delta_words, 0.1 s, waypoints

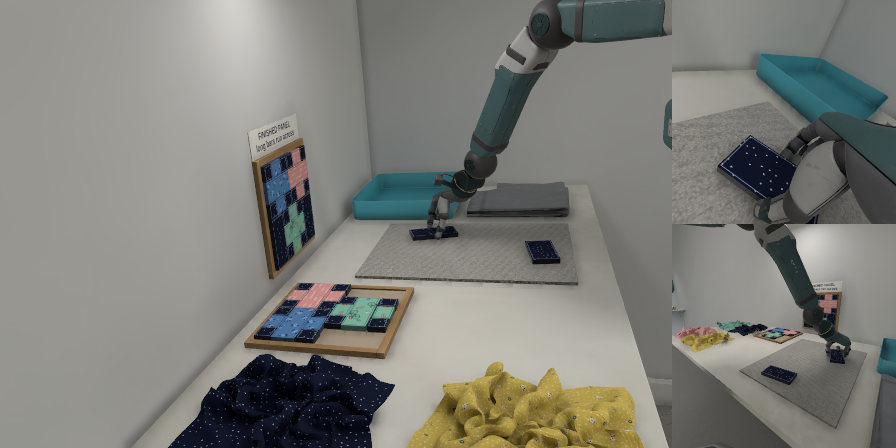R 205 493 1413, -35 94 -5, -13 0 99, 37, tips 15 10 125, 15 80 125, 6 44 68. Base. Camera 518, -3 30 95, 99 10 0

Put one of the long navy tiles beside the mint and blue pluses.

R right 1 down 1 tipnear 1 cw 7 tipleft 7 close 14t500505500i500496499m500500500 B500500499
